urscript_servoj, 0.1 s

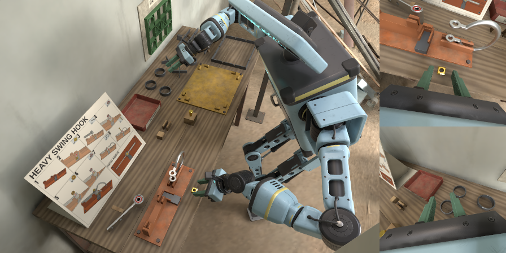R joints 108 78 -85 128 -139 49 58, 550 -327 160, 80 14 -58, 18 -98 0, 35. L joints 102 76 -97 127 -139 37 46, 496 279 38, 62 -33 -71, -46 -89 1, 44. Torso joints 383. Base. Camera 604 755 1001, -9 -63 -77, -99 14 1
servoj([1.8816, 1.3691, -1.4787, 2.2395, -2.4199, 0.8557, 1.0067]) # right
rq_move(175) # right
servoj([1.7755, 1.3272, -1.6927, 2.2244, -2.4327, 0.6429, 0.8032]) # left
rq_move(153) # left
set_torso([0.383])
set_base([0.000, 0.000, 0.0000])

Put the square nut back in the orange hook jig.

servoj([1.7430, 1.2887, -1.6901, 2.1804, -2.4723, 0.6257, 0.8268]) # left
set_base([0.000, 0.000, 0.0002])
